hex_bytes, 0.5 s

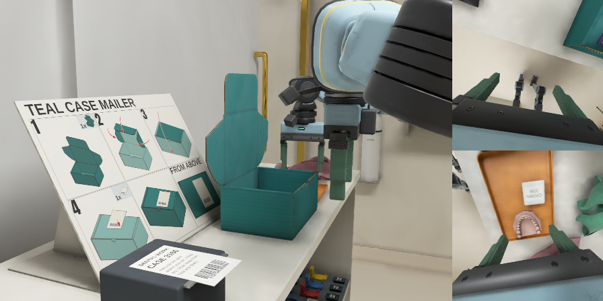R 205 230 1169, 0 100 1, -95 0 32, 84. L 178 155 662, 0 100 0, 34 0 94, 110. Base. Camera 295, 0 16 99, 100 0 0

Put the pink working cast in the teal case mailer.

804800A028008008003B6800800800800800800000800800800
